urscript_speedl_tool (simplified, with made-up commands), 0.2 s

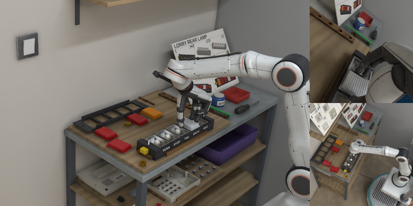R 201 885 1643, -1 100 1, 68 0 73, 61, tips 21 26 177, 34 107 178, 10 110 178, -13 59 83, -31 57 75. Camera 969, 3 45 89, 100 -7 0

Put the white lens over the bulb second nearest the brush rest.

speedl(in_tool([0.034, 0.004, -0.095, -0.01, -0.01, -0.26]), a=5)
rq_move(103)
set_thumb([0.005, -0.027, 0.000])
set_index([0.000, 0.028, 0.000])
set_middle([-0.002, 0.029, 0.001])
set_ring([-0.003, -0.013, 0.016])
set_little([0.001, -0.001, 0.009])
